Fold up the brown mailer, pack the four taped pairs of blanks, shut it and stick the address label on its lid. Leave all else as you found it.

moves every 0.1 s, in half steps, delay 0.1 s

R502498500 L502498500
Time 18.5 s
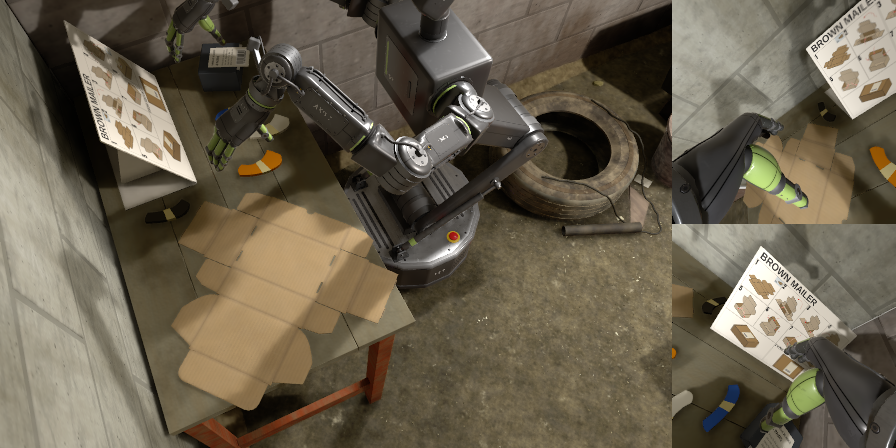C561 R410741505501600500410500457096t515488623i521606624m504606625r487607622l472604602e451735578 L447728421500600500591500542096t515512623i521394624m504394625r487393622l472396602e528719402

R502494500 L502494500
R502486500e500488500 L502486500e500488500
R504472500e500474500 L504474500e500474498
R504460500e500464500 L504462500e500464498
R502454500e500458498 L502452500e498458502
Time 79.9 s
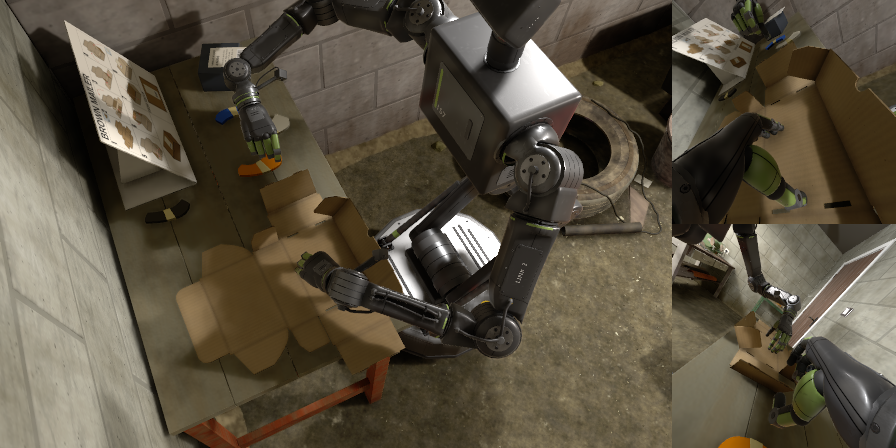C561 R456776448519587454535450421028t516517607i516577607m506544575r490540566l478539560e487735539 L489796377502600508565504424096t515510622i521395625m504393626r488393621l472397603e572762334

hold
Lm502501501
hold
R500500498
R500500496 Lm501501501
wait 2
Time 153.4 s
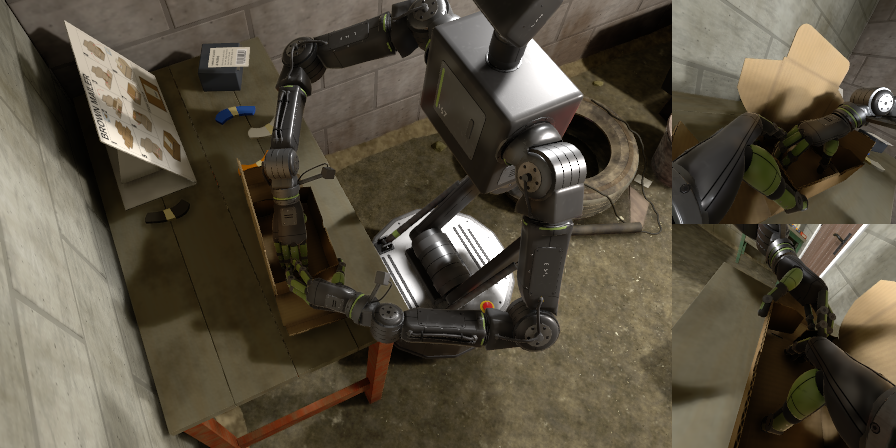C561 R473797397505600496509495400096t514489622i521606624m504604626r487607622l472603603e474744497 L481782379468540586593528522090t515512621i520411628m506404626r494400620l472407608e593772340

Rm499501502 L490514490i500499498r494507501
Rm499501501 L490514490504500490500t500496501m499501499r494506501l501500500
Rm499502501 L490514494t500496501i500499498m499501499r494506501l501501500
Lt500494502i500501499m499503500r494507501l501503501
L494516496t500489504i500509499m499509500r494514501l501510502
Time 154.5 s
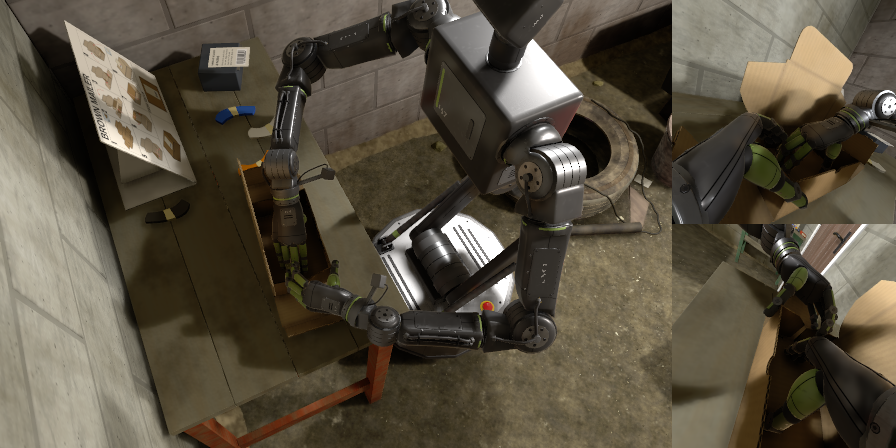C561 R473797396505600496508496400096t515489622i521606624m504604625r487607622l472603603e474744497 L480781377469540586594527522082t515512623i521415626m505413625r493410621l471412609e592772340

Rm500505500 Li500499500
Lt500497501m499499500
Rt505502501m500505501 Li500499500
hold
Rm499505501 Lt501496501
Rm499506500
hold
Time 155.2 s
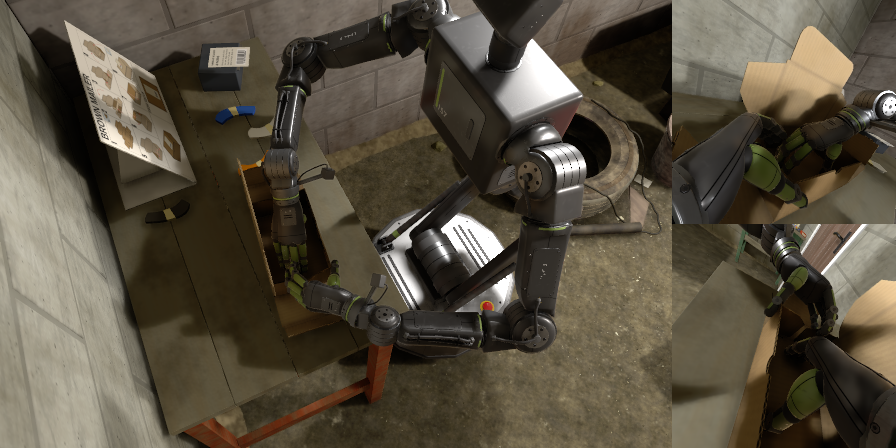C561 R473797397505600496508496400096t515490623i521606624m504605626r487607622l472603603e474744497 L480781377468540586594527522082t515510623i521414626m505413625r493410621l471412609e592772340

Rm499507500 Lt500498501i500499500
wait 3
Rt505502500
hold
Rm500501500
Rm501498500
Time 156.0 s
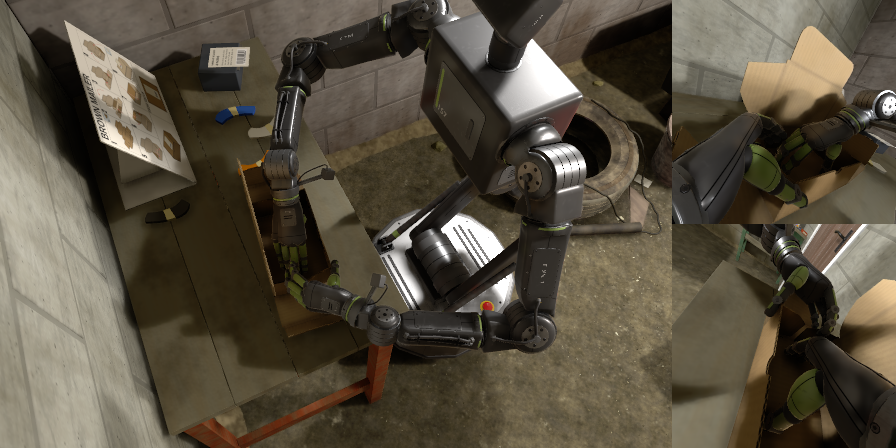C561 R473797397505600497508497400096t515489622i521606624m503613625r487607622l472603603e474743496 L480781377468540586594527522084t514512623i521413626m505413625r493410621l471412609e592772340

Rm501496501
Rm501495501
Rt504502501m501494502
Rm501492502
Rm501491502
Rm501491503
Rm501490503
Rm501489503
Rm501488503
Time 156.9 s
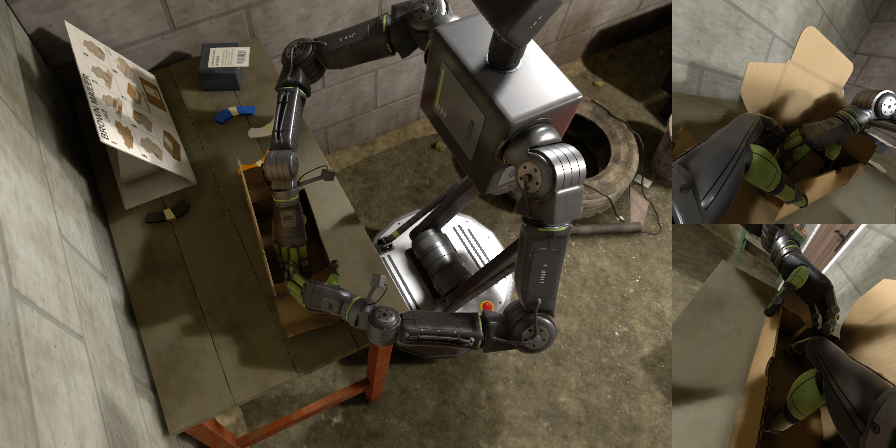C561 R473797396505600497508496400096t515488622i521606624m504610625r487607622l472603603e474744496 L480781377468540586594527522084t515512623i521413626m505413625r493410621l471412609e592772340

hold
Rm501487503
Rm501486503
Rm501485503
Rm502484503
hold
Rm502483502
Rm501483502
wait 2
Rm501486503
hold
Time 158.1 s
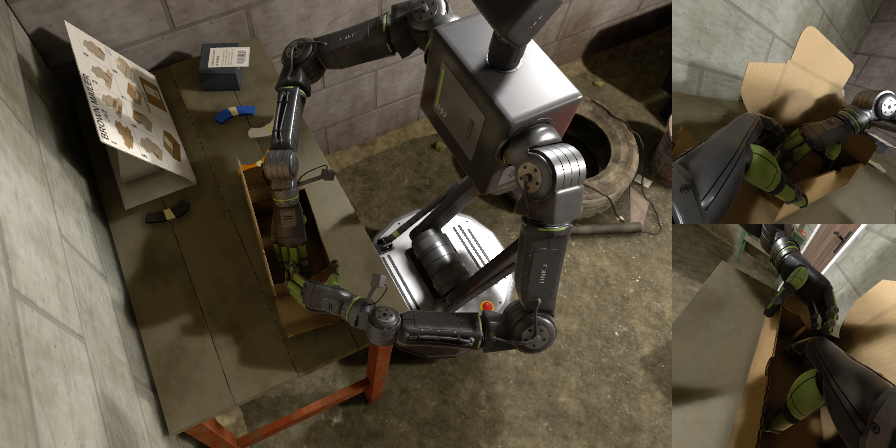C561 R473797396505600496508496400096t516488622i521606624m504603625r487607622l472603603e474744496 L480781377468540586594527522084t515511623i521413626m505413625r493410621l471412609e592772340

Rm501489503
Rm501490502
Rm501491502
Rm501492502
hold
Rm501493502
hold
Rm501494502
Rm501495502
hold
Rm500496502
hold
Rt503503500m500497502
hold
Rm501497502
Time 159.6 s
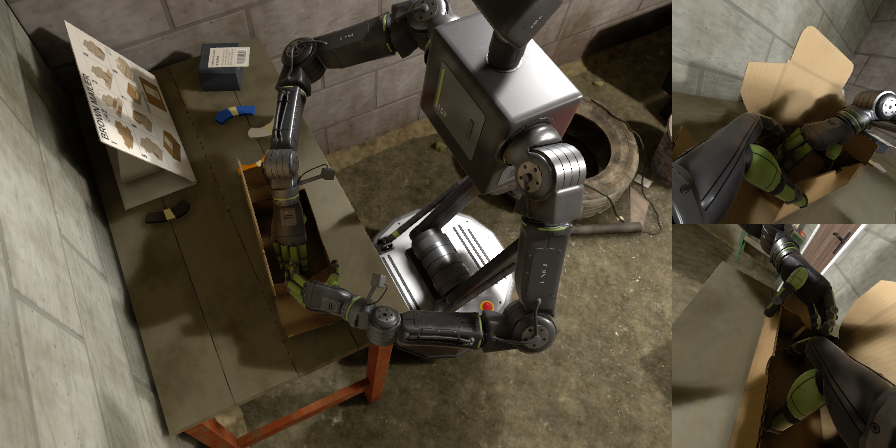C561 R473797396505600496508495400096t515489622i521606624m504604626r487607622l472603603e474744497 L480781377468540586594527522083t515511623i521413626m505413625r493410621l471412609e592772340

Rm501498502
hold
hold
Rm500498501
hold
Rm500499501
hold
hold
Rm500500501
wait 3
Rm500501501
hold
hold
R504512508 L500518502
R504472508 L502516502
R498428506t501500501m501499501e484458506 L504516504
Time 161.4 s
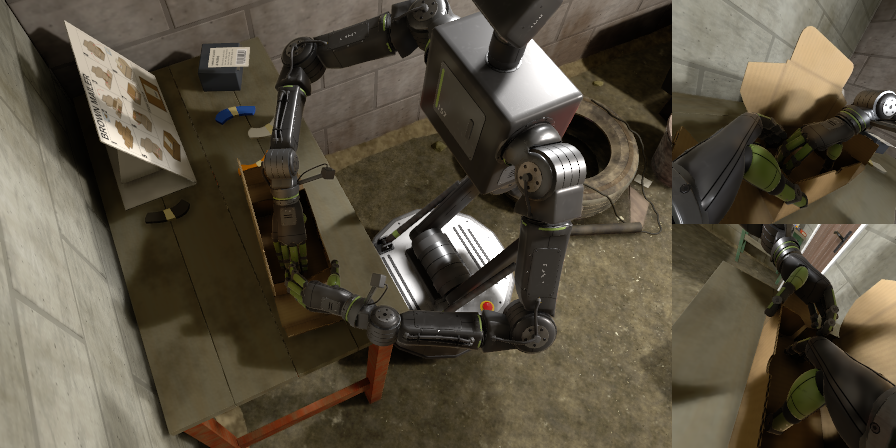C561 R473796398506600498508497400096t518491622i521606624m503608626r487607622l472603603e474743498 L480781377468540586594527522083t515511623i521413626m505413625r493410621l471412609e592772339

R490394506500502498500t498497501
R486390514500502498500t497497501m500500499
R484392520t498501501i500498501m500499499r500499500l500499501
R482408526500502498500t499506501i500494501m500495499r500495500l500497502
R480428530
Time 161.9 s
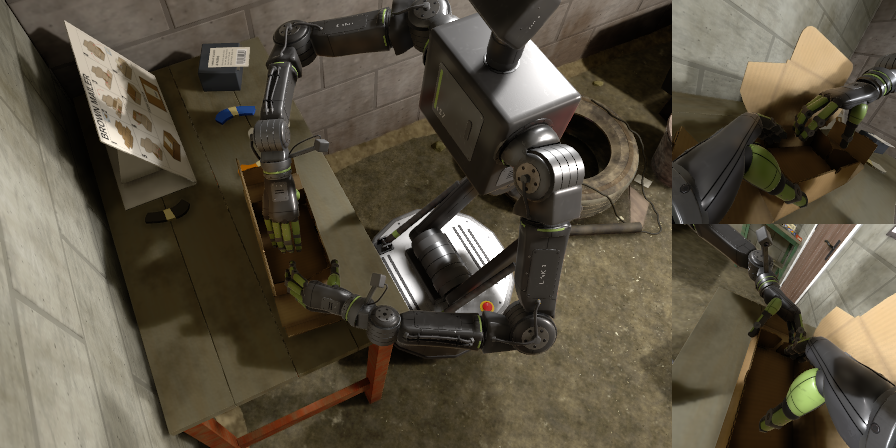C561 R470769401508600498507497400096t516489623i521605624m504606625r487606622l472602603e470729501 L480781377468540586594527522083t515511623i521413626m505413625r493410621l471412609e592771339

R478450548494496498500m500495500
R477468570488490500500t499505501m500499500r500498500
R475484590484486502500t499500500m500498500
R473488598482486502500i500505498m500499500
R473492590480486500500e535504584
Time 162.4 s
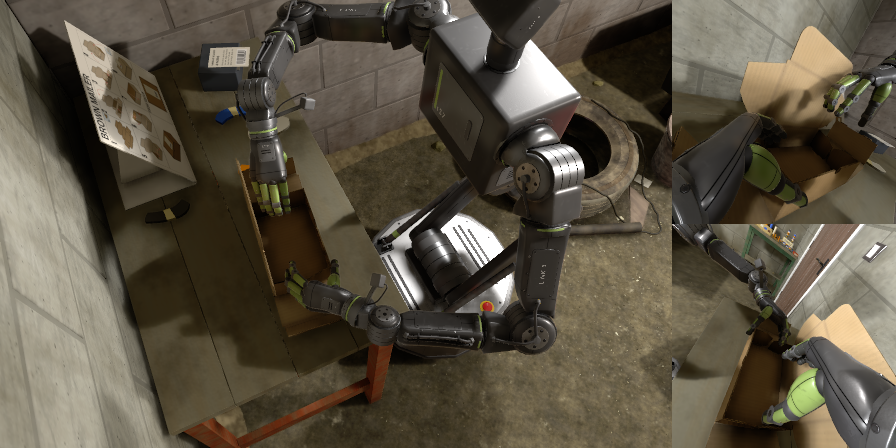C561 R463759418508599488514487402087t515496625i521596627m504600625r488601622l473599605e475729521 L480781377468540586594527522083t515511623i521413626m505413625r493410621l471412609e593771339

R477496568476486498500
R478498552472488498500
R482500544470490498500
R484504538470492498500
R482510534470494496500
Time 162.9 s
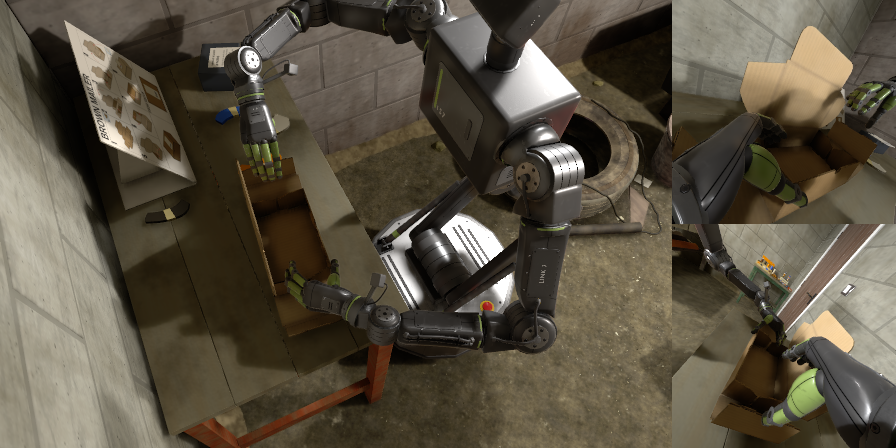C561 R457758434511593464524463410089t515494624i521596627m504600625r488601622l473599605e484733535 L480781378468540586594527522083t515511623i521413626m505413625r493410621l471412609e593771339

R480530530468496494500
R476556526468498492500
R480554516478498494500
R492526504490500498500
R500504498498500500500
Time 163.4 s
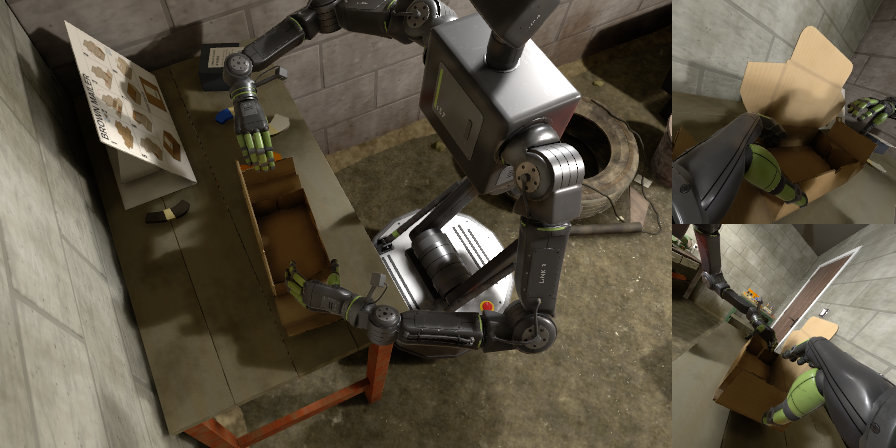C561 R452767441517580442523440423089t515494624i521596627m504600625r488601622l473599605e489742537 L480781378468540586594527522083t515511623i521413626m505413625r493410621l471412609e593771339

hold
hold
R490520492498498502500
R472554484490496508500e490532464
R468572478486496516500e492540458
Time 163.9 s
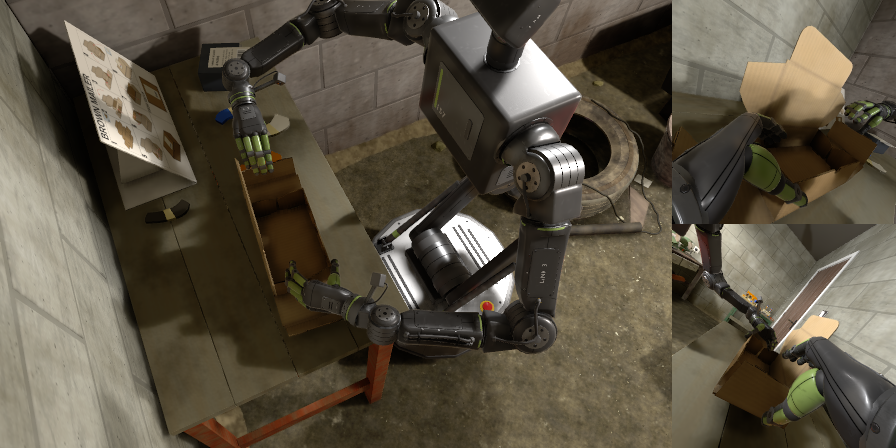C561 R449773439516578439525438426089t515494624i521596627m504600625r488601622l473599605e488745533 L480781378468540586594527522083t515511623i521413626m505413625r493410621l471412609e593771339

R476568476486498526500
R492546470488500524500
R506526460492500512500
R512504464492500500500
R508486480486498496500
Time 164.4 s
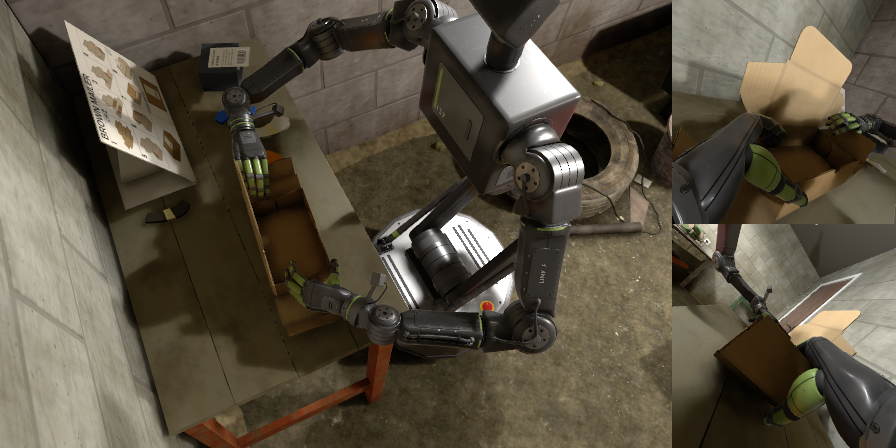C561 R447784430506573431535434433089t515494624i521596627m504600625r488601622l473599605e489754526 L480781378468540586594527522083t515510624i521413626m505413625r493410621l471412609e593771339

R504474494482496494500
R502472496480496494500
R502470494478496494500e506522482
R504470490474494492500e510532472
R506472488474494492500e512536464
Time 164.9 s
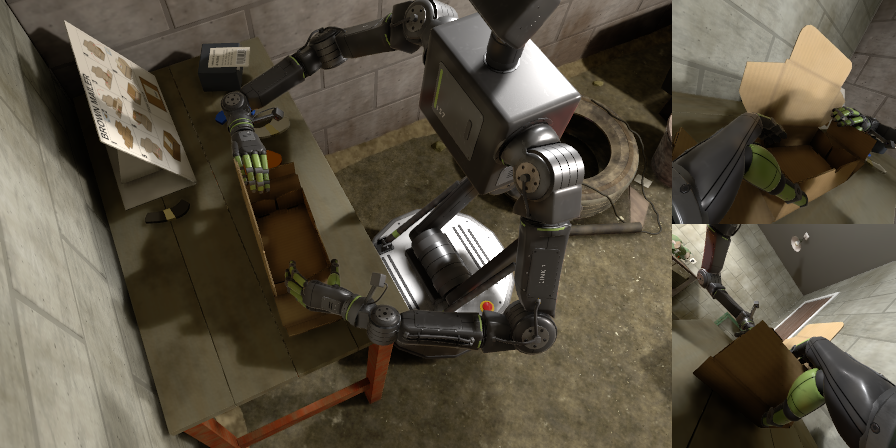C561 R448776428513557419533420450090t515493624i521596627m504600625r488601622l473599605e490760521 L480781377468540586594527522083t515511624i521413626m505413625r493410621l471412609e593771339

R508476484476494492500i500503499m500498500l500499501e512534462
R508482480484496494500m500497500r500497500e508524470
R508490478i500502498m500496500r500496500l500498501
R506494480t500506501i500504499m500499500r500496500
R504500482t501510502m500499500
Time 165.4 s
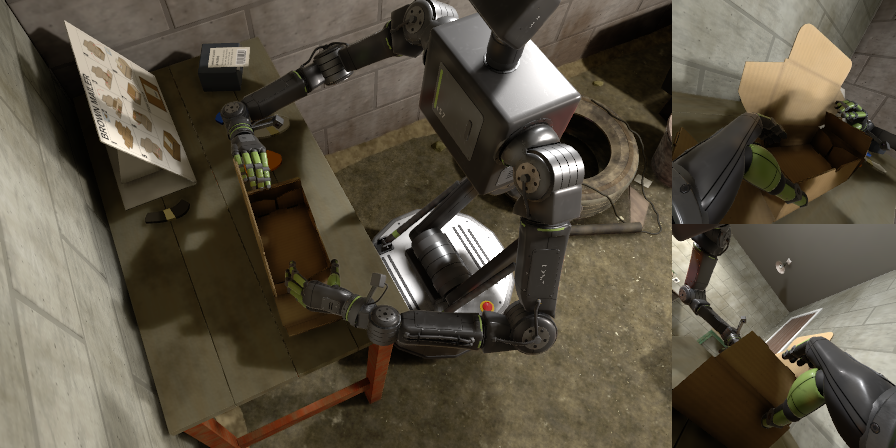C561 R450771423517546413530413460088t515493624i521595627m504596625r488597622l473597606e492765515 L480781377468540586594527522083t515511624i521413626m505413625r493410621l471412609e593771339

R504506486t501511502m500499500r500498500l500499501
R502510490
R502508492i500501500
hold
Rt500504500l499501500
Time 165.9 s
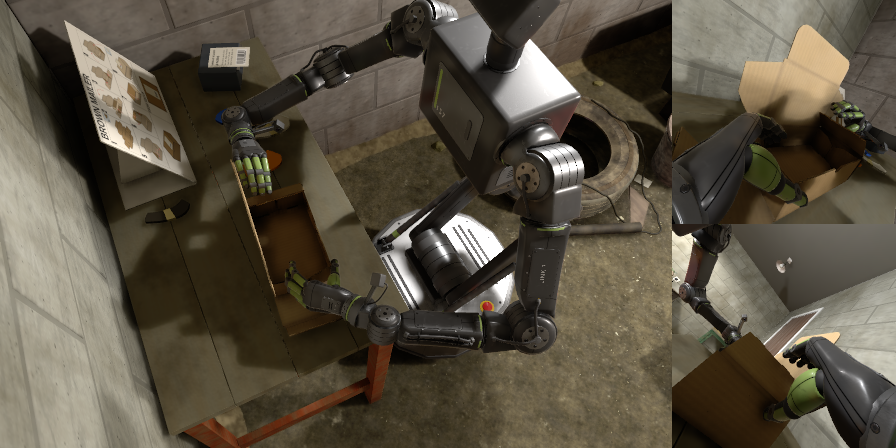C561 R451773421517546413531413460082t515500625i521599626m504596625r488595622l473595607e492766513 L480781377468540586594527522083t515511624i521413626m505413625r493410621l471412609e593771339

hold
hold
Rt501505500i500499500m500498500r500498500
Rl500499500
hold
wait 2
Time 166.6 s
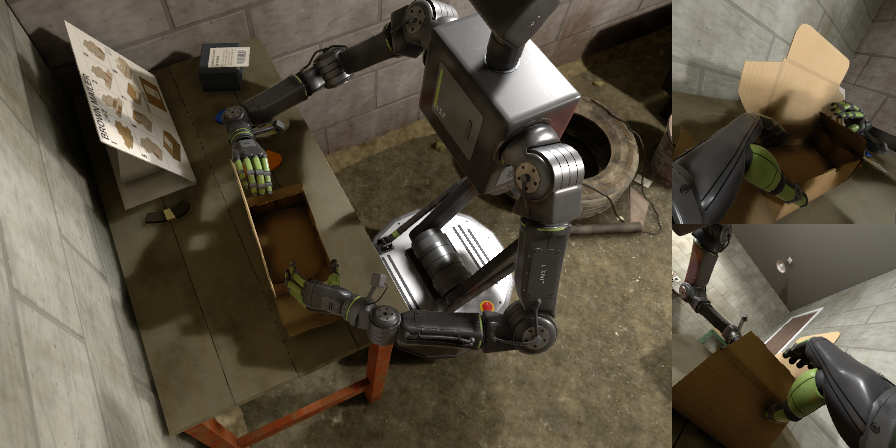C561 R451773421517546413531414460078t515502625i521598626m504594625r488593622l472594607e492766513 L480781377468540586594527522083t515511623i521413626m505413625r493410621l471412609e593771339

R496506498498498500500
R492514498500496500500
R494514498504498502500t500505500i500497500m500497500r500497500l500498501
R498512498510502504500
R502510496514504508500t500505500m500497500l500498501
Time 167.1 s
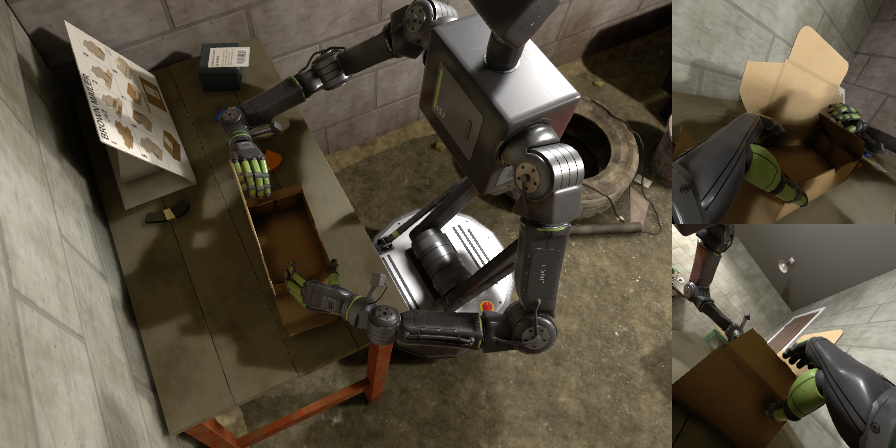C561 R449776421517549415532415458072t515506625i521595627m504592625r488591622l472593608e491765512 L480781378468540586594527522082t515510624i521413626m505413625r493410621l471412609e593771339

R502508496518504512500t500504500i500498499m500497500r500497500l500497501
R504506496520504514500t500504500i500497499m500497500
R504504494522506514500t500504500m500497500r500497500l500497501
R504504492524508516500t500505500i500496500m500497500r500496500l500497501
R502506492526508516500t500505500i500496500m500496500r500496500l500496501e490472528
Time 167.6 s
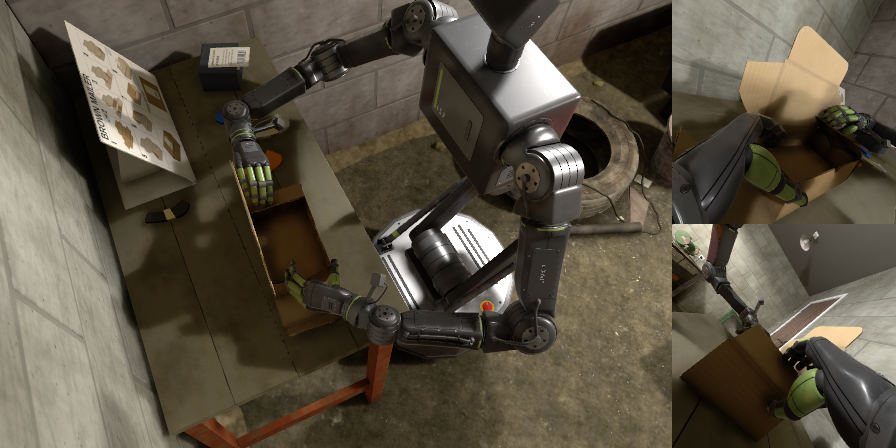C561 R450778420505567426540430440064t515510625i521592625m504587625r488587622l472589609e490761518 L480781378468540586594527522082t515510624i521413626m505413625r493410621l471412609e593771339

R502508492526508514500t500505500i500495500r500496500
R502510492524508514500t500505499i500495500m500496500r500497500l500497500
R504514494522510516500t500505499i500495500m500497500r500497500l500497500
R502518496522510518500t500505499i500495500m500496500r500497500l500496500
R502522496520508518500t500505500i500494500m500496500r500496500l500496500
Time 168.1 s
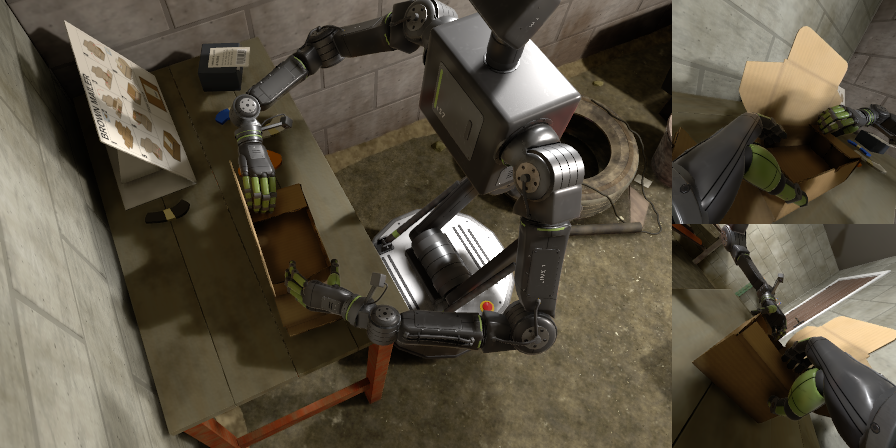C561 R450782419489581443543452423054t515516624i521588625m504582625r488582622l472583610e488755523 L480781378468540586594527522082t515510624i521413626m505413625r493410621l471412609e593771339

R502524494520510518500m500496500r500496500
R502524496518510520500t500504500i500495500m500496500r500496500l500497500
R504522498514510522500t500505500i500495500m500497500r500496500l500497500
R504522498510510526500i500495500m500497500l500497500
R504522498508508528500t500504500i500495500m500497500r500497500l500497500
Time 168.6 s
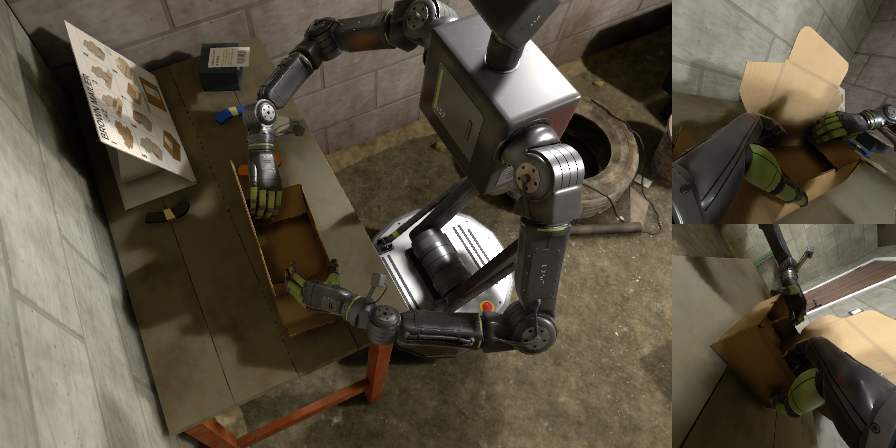C561 R450789419467584457543473414043t515521624i520582625m504577625r488576622l472578610e487752526 L480781377468540586594527522082t515510624i521413626m505413625r493410621l471412609e593771339

R504522498508508530500t501504499i501495500m500497500r500497500l500497500
R504524500506510530500e506500510
R502516500502506518500
R500506500500502506500t500504500i500495500m500497500r500498500l500498500
Rt500505500i500494500
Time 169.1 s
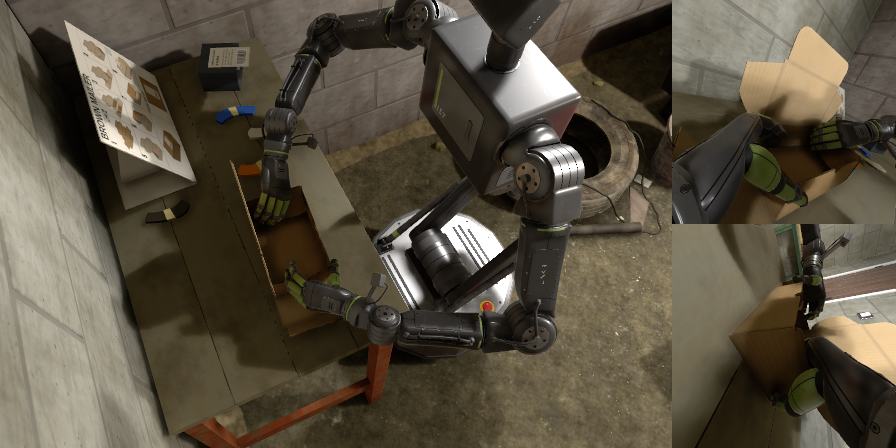C561 R450792419449577462542484410037t515524623i521579625m504574625r488573622l472575610e489752528 L480781377468540586594527522083t515510624i521413626m505413625r493410621l471412609e593772339

Rt500507499m500496499r500498500l500498500
Rt501509498i500493499m500496499r500497500l500497500
Rt501510498i500493499m500495499
Rt501511498i500493499l500498500
Rt501512497i500494499m500496499r500498500l500498500
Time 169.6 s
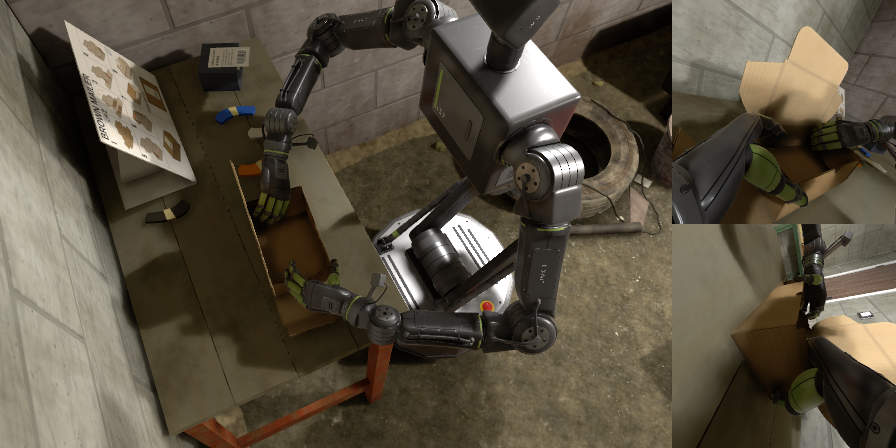C561 R450793419449577463541484410029t515528623i521574625m504569625r488569622l472571610e489752528 L480781378468540586594527522083t515511624i521413626m505413625r493410621l471412609e593771339

Rt501513497i499493499
Rt501514496m500496499r499498500l500498500
Ri500493499
Rt501511498i500495500m500497500
Rt501508499i500497500m500498500
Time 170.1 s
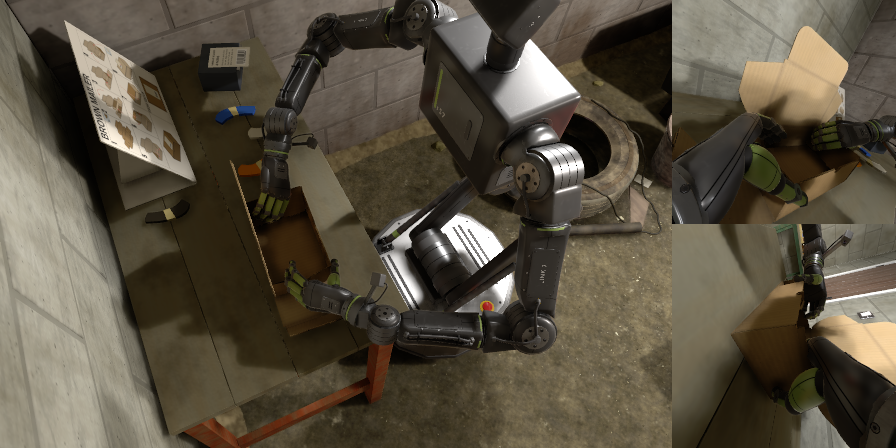C561 R450793419449577463541484410026t515528624i521572625m504568625r487567622l472569610e489752528 L480781378468540586594527522083t515511624i521413626m505413625r493410621l471412609e593771339

Rt500505499i500498500m500499500
R500502498500500504500t501515496i500494499m500496499
R500508502498498510500t502522493i500490498m500495499
R502510502496498508500t502523492m500494498
R502508500t503523492i500487497m500492498r500497500l500497500
Rt504523492i500487497m500491498
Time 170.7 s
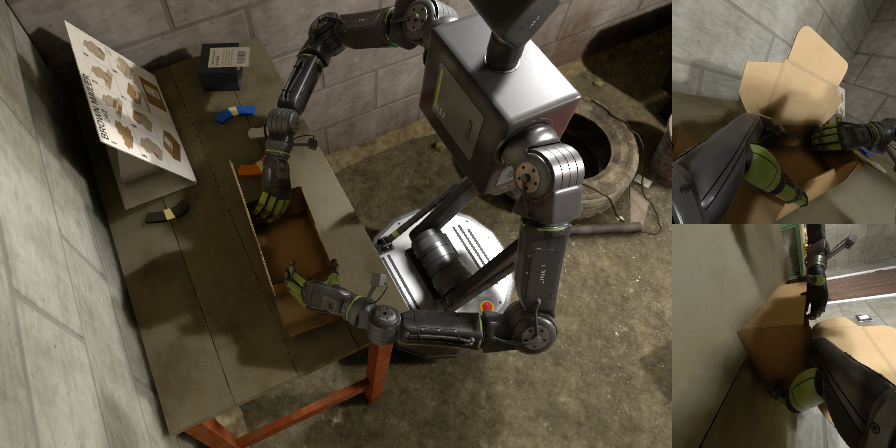C561 R449793420445574461543485411022t514532623i521570625m504567625r487567622l472569610e490752529 L480781378468540586594527522083t515511624i521413626m505413625r493410621l471412609e593771339

Rt504524491i500487496m500491497
R502506496500498502500t504525490l500498500
R502506496500498506500t505526489
R504506496500498506500i499491498m501494498
R504506496500498506500
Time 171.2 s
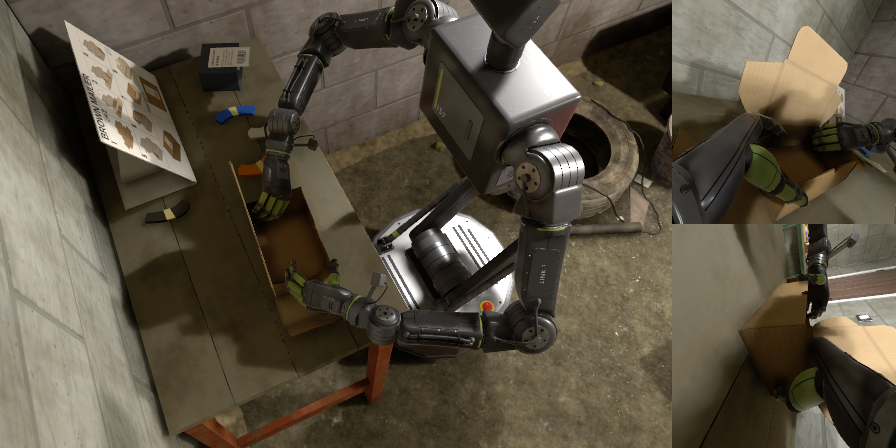C561 R449793420443573462542487410015t515534623i521565624m504563624r487564622l472565610e490753529 L480781378468540586594527522083t515511624i521413626m505413625r493410621l471412609e593771339

R506508496498498506500
R506508498498496506500
R506508498498496506500
hold
hold
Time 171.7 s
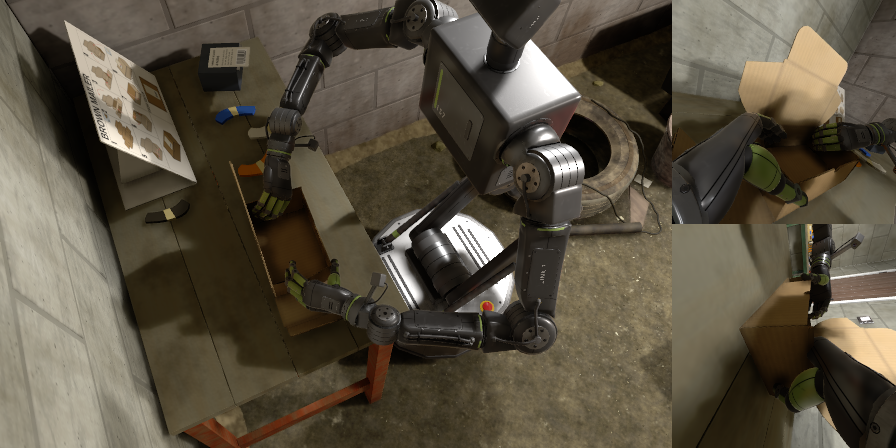C561 R449793420441572463543488410014t516534623i521564624m505562624r487564622l472565610e490753529 L480781378468540586594527522083t515511624i521413626m505413625r493410621l471412609e593771339

R506510498498498508500 L504514502r497507501l502503501
R506512498500496514500 L504508502t500499500i500495500m499495500r497502502l502498500
R506514498502496516500t502526489i500490497m500492498r500497500l500498500 L502506502t500501500i500490501m499488500r497492502l501491497
R508518498502496518500t501526489m500493498l500497500 L500504500i500484499m499486500r497486500l501489496
R508520498500496518500t501526489i500490497r500497500 Lm499488500r497487499l501490496
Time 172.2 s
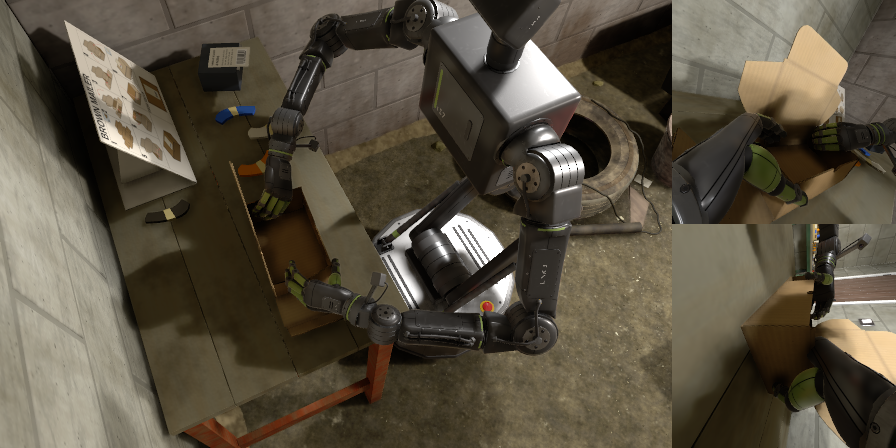C561 R449793420437569465543493410009t518535623i521561623m505559624r487562622l472564610e491754529 L480781378469540586594525522091t515511623i521405626m505405626r493404622l471407607e593771338

R508524500498496518500 L500502498i500493498m499492500r496491499l501492496
R508526500498494518500 L498498498i500497499r496493499l501495497
R508528502498494518500 L498494500r495495499
Lr494497500l500498499
R506528502 Lt500495502i500499500r495506501l500501501
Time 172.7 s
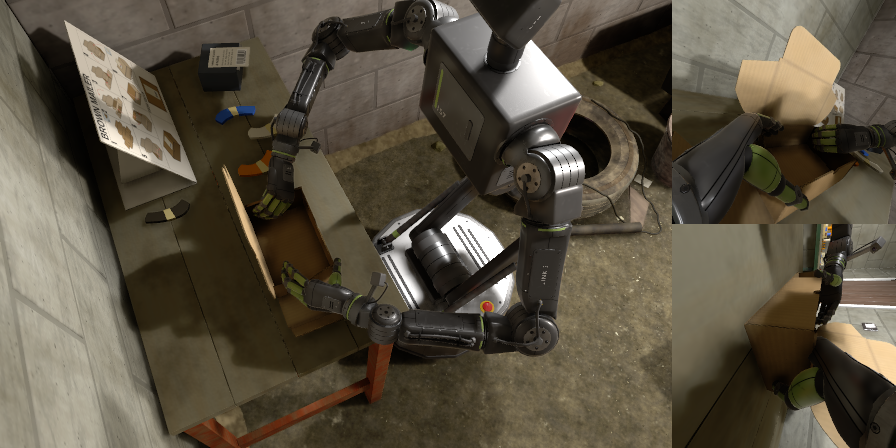C561 R449792420433566466543498410005t519537623i521557622m505557623r487560622l472562610e492756529 L481780378470540587594524522096t515515622i521395624m505394626r491390620l472398603e593770338

R506528502496494512500t500527488i500493498m500495499r500497500l500497500 Lt500490503i500501500m499502500r497509502
Lt501485504i500504501m499503500
Lt501486504i500503501
Rt500523491i499496499m500497499 Lt501490503m500501500
Rt499520492i499498499m500498499 Lt501494502i500498500m500499500
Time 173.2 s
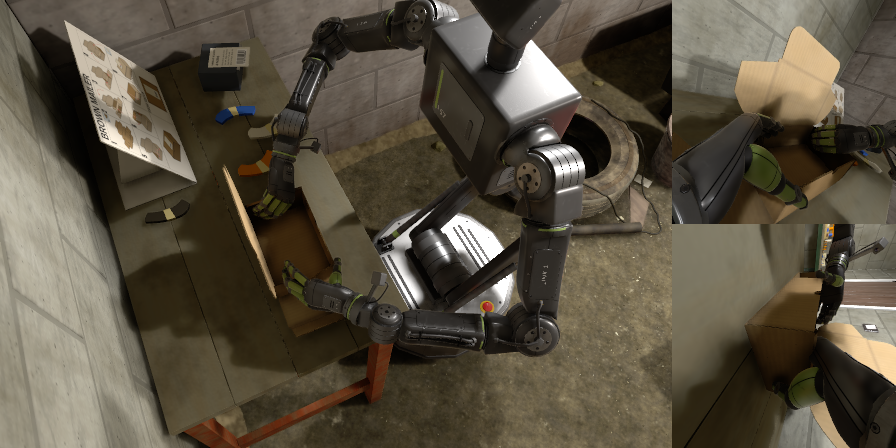C561 R449792420433566466544499410004t518537623i521556623m504556624r487558622l472559610e492756529 L481780378470540587595524522096t514512623i521397625m504397626r490395621l472398604e593770338

Rt499518493i500499499m500499499 Lt501496501i500497499
Rt499517494 Lt501496501m500498500
R504530502496494514500t499516494i500499500m500499500 Lt501497501i500498499
Ri499500500
R504532504496494514500t499515495m500499500
Lt501495502
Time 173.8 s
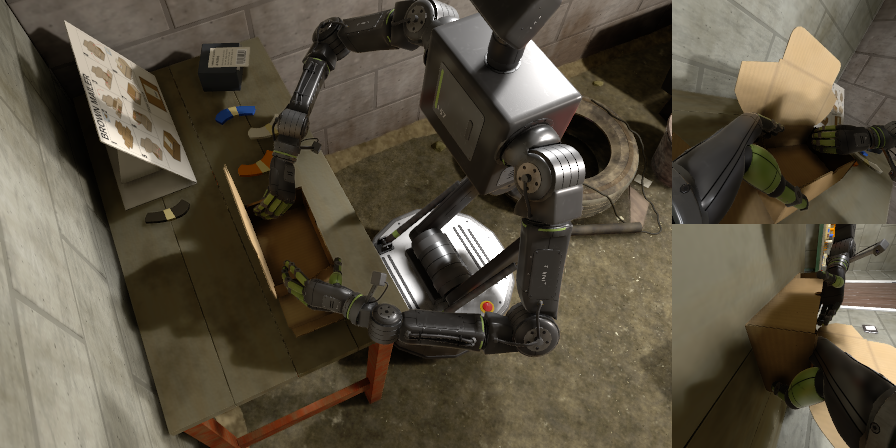C561 R449792420432565466544499410006t518535624i520557623m504556624r487557622l472559610e492756529 L481780378470540587595524522096t515514622i521398625m504395626r490395621l472399604e593770338

R502534504496496514500i501500500
Rt499515495
R502534506496494514500 Lt501495502
Lt501496502
Li500495498
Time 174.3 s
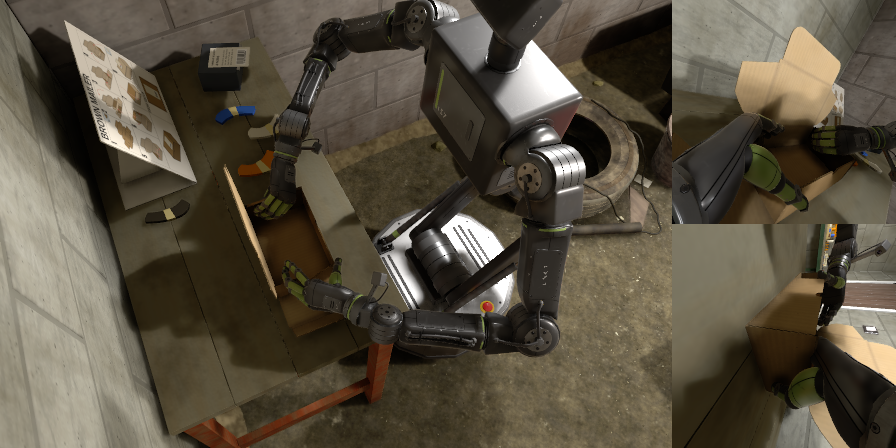C561 R450792420432565466544500410007t518535624i521557623m504556624r487557622l472559610e492756529 L481779378470540587595524522096t515515622i521398625m504395626r490396621l472399604e593770338

Lt500496501
Rt499515495 Lt500496502m500499500
R500532504494496510500t498512496i500502501m500501500
R500528504492496504500t498511496 Lt501496502
R500522504490496496500t499509497i500503501
R498516504490498488500m500501500
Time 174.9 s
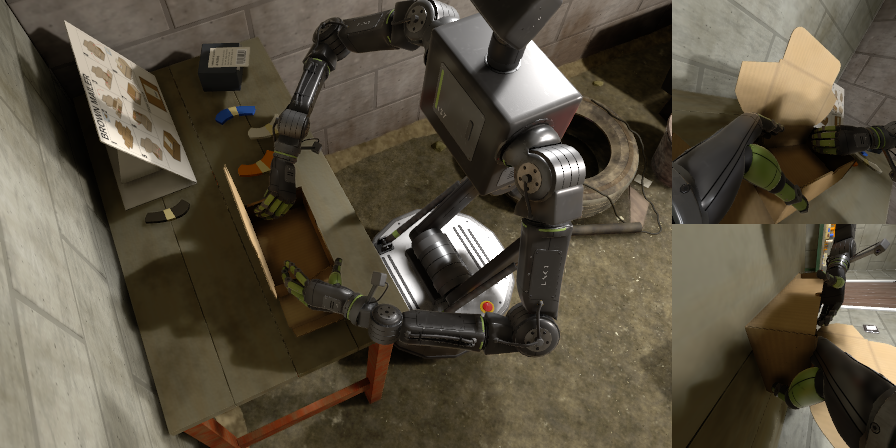C561 R450793420434567466544497410008t516534624i521559624m504557624r487557622l472559610e491755529 L481779378470540587595524522096t515515622i521397625m504394626r490396621l472399604e593770338

R496510502488498484500t500509497i500502500 L496502500
R498506500490496484500t502508498 Lt500496502
R500504498492496490500
Rt503507498r501498499
R504504500
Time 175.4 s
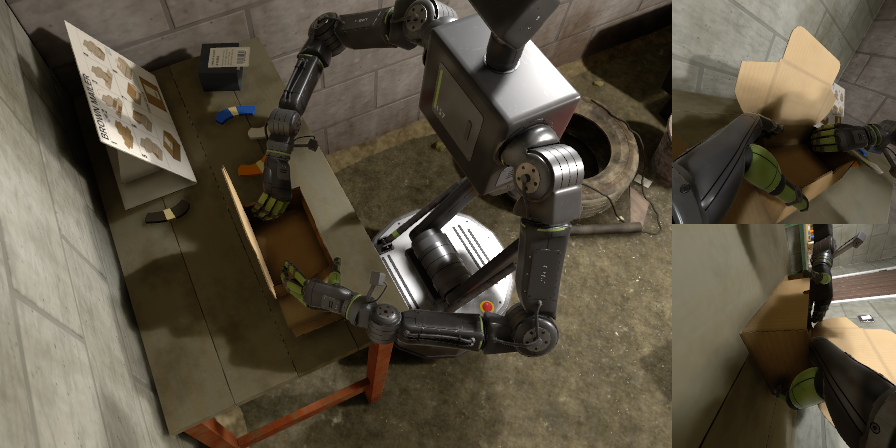C561 R449793420444573462542486411010t513534624i521561624m504558624r487558622l472559610e489752529 L480779378470540587595524522096t515514622i521397625m504394626r490396621l472399604e593770338

Lt500496502i500496499m500501500
R500498500500500500500t502507498 L502498500500500500500
hold
hold
R504500500 L500500502
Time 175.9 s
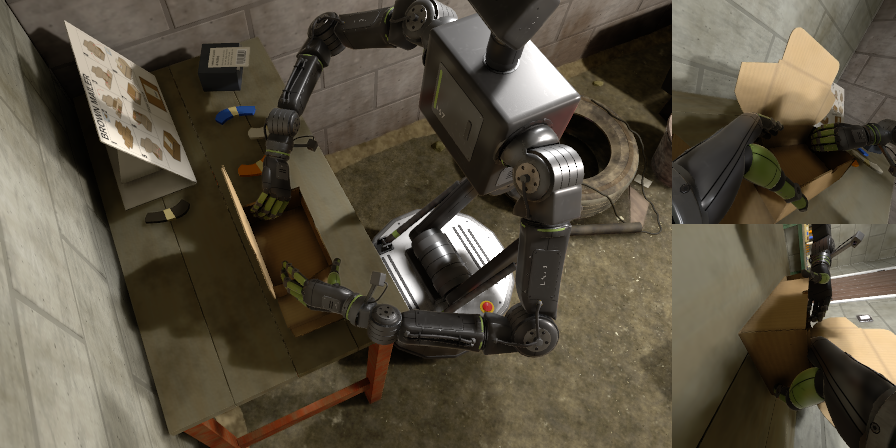C561 R449793420444573462543486411010t514534624i521561624m504558624r488558622l472559610e489752529 L480779378470540587594524522096t514514622i521394624m504395626r489396621l472399604e593770338

hold
hold
R506502500498500498500r500499500 L500502502502500498500t501497502m500499500
R510502500498498496500i500501500 L500506502502500496500
R508502500498498498500 Lt501498501r498502500
R506502500t503507498 Lt501497501
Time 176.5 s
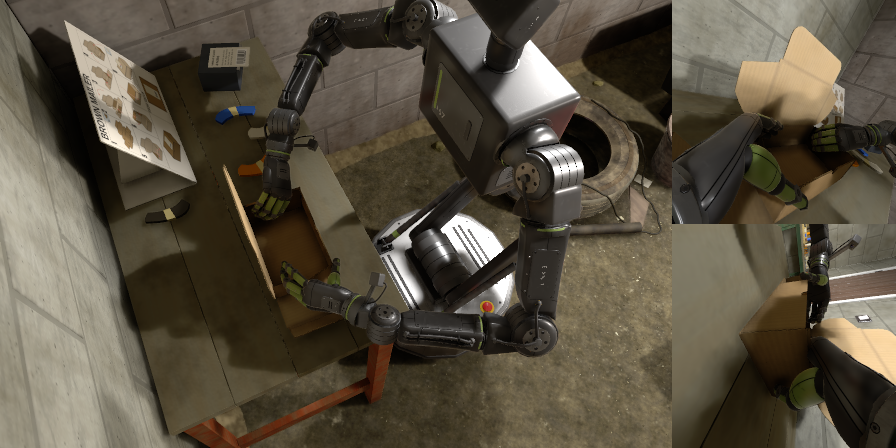C561 R450793420445574461543485411012t513533624i521562624m504558624r488558622l472559610e489752530 L480780378470540587595524522096t515513623i521393624m504394626r490396621l472399604e592770338

Lt500493502i500502500m500502500
Lt500492502
Rt503511497i500499500 Li500502500
R502502496498496500500t504520494i499494499m500496499r500498499 Lt500491503i500503502m500504500r497505501l500502501
R502502494498492500500t506530487i499488496m500493497r500497499 Lt500494502m500503500
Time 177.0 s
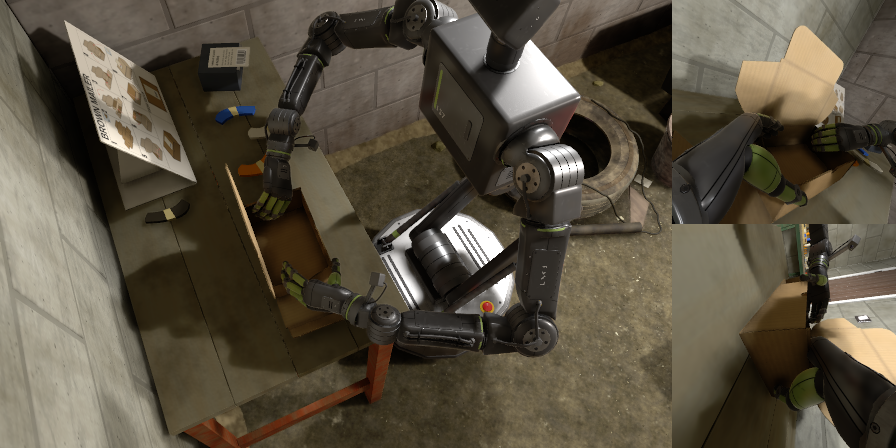C561 R450793420445574460543485411011t513534624i521560624m504558624r488558622l472559610e489752530 L480780378470540587595524522096t514509624i521396624m504397626r490397621l472399604e593770338

R504502494t506530487 Lt501496501i500501501m500501500
Rt506530487m500494498r500496498l501498499 Lt501497501i500499500
Ri500495499 Lt501497501
hold
R506504496498498502500l500499500 Lt501497501i500499500
R506504496498498506500i500495498 Lm500499500
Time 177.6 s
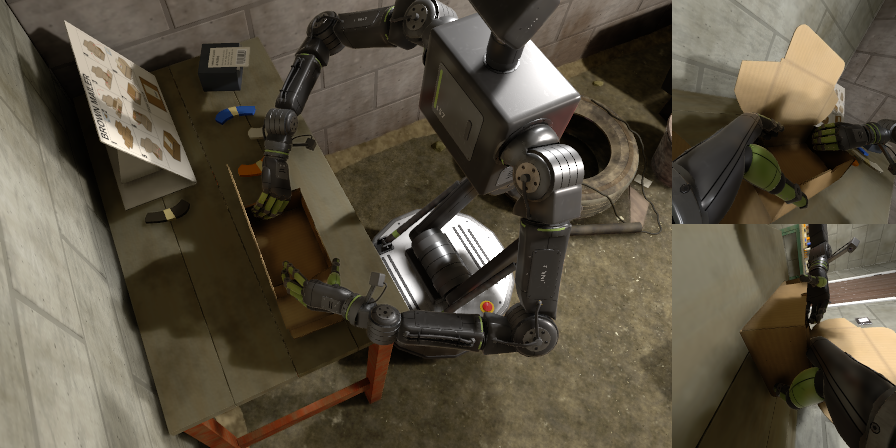C561 R449793419446574460545485412004t514536624i520555623m504555624r487556621l473558609e489751529 L480780378470540587595524522096t515512623i521396625m504398626r490398621l472400605e593770338

R508506496498498508500 Lt500497501
R508506498498498508500t505530486m501495497
Rr501498499
R506508498498496506500
hold
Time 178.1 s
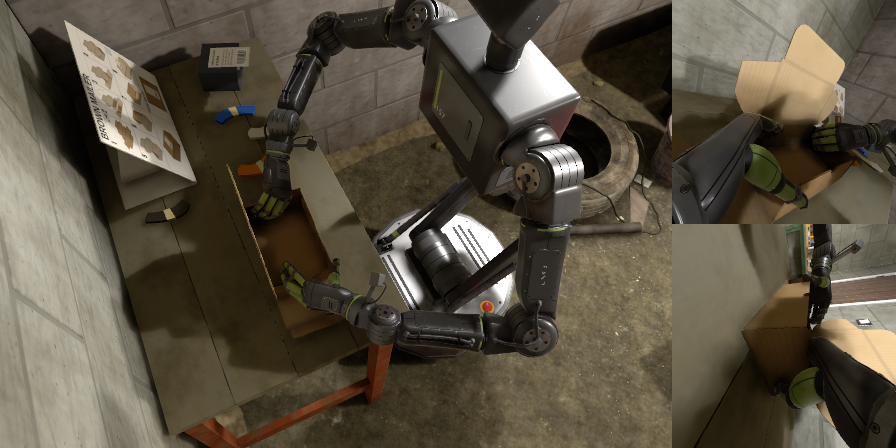C561 R449793419443572461545488412004t515536624i521555623m504555624r488556621l473558609e489751529 L480780377470540587595524522096t515512623i521397625m504397626r490399621l472400605e593770338

Rt504529487
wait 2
R508510498498498512500
R508512498500496518500
R508514500500496520500t503529487
R508516500500496520500r500499500
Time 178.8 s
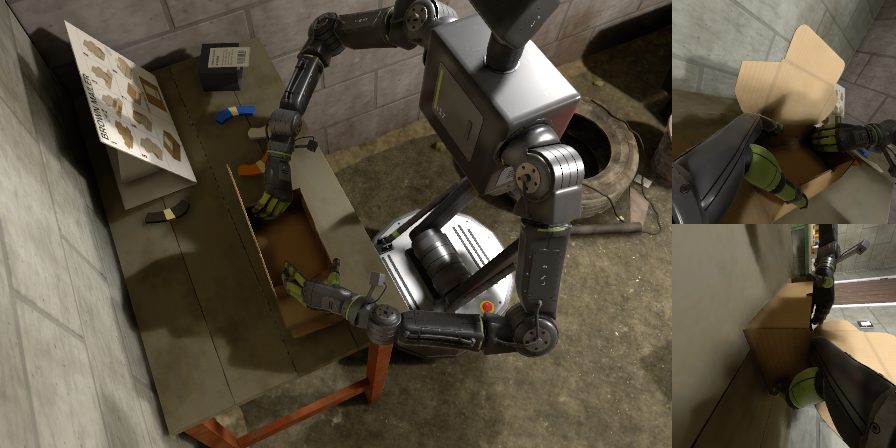C561 R449793419439570462546492412004t516536624i521555623m505555624r488556621l473558609e490753529 L480780377470540587595524522096t515512623i521397625m504397626r490399621l472400605e593770338

R510520500500494520500i500494497r500498499
R508524500498494520500m500496498
R508528502498496520500
R508530502498496520500t501529486
Rr500499500
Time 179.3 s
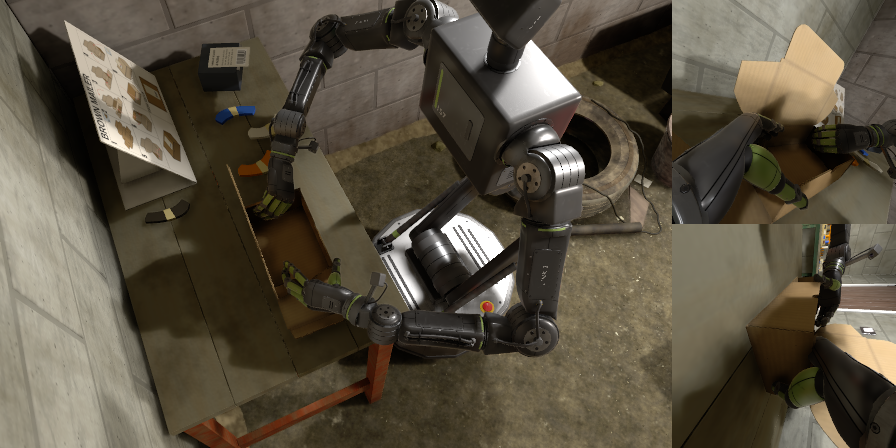C561 R449792419434566464547498412004t518536624i521555623m504555623r488555620l473558609e491754528 L481780378470540587595524522096t515513623i521397625m504397626r490399621l472400605e593770338

hold
R506532504494494514500
Rr500499500
hold
Rt501527488i499495498
Rt500524490i499497499m500498499
Rt500521491i499498499
Rt499520493i500499500m500499500
R506532504494494516500t499519493
